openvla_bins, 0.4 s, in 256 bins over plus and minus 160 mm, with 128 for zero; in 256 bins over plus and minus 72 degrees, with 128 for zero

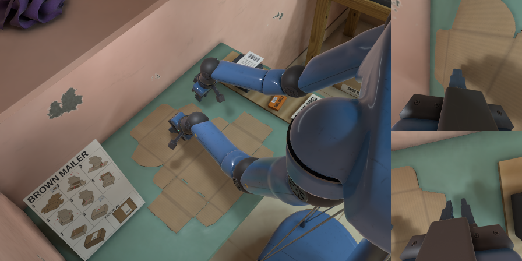R 23 -141 1515, -13 34 93, 68 -65 34, 22. L -87 -7 1437, -41 8 91, 61 77 21, 0. Base. Camera 1195, -10 -58 -81

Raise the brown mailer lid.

128 138 138 136 121 133 61 129 141 148 130 143 150 4 128 128 128
